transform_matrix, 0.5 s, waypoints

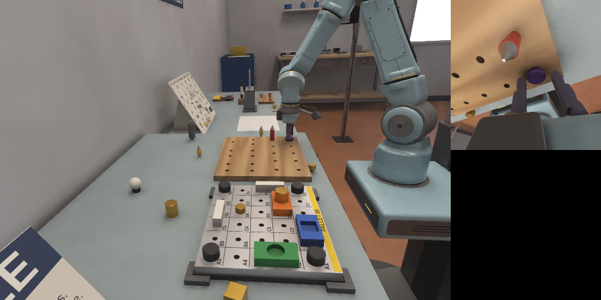R 386 -117 23, 0 0 -100, -27 -96 0, 38. Base. Camera 489 820 359, 13 -92 -38, -99 -12 -5
matrix: 0.964 -0.265 -0.002 0.386 -0.265 -0.964 -0.001 -0.117 -0.001 0.001 -1.000 0.023; gripper: 0.038
base: 0.000 0.000 0.000

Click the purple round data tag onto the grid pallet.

matrix: 0.964 -0.265 0.000 0.386 -0.265 -0.964 -0.002 -0.120 0.000 0.002 -1.000 0.015
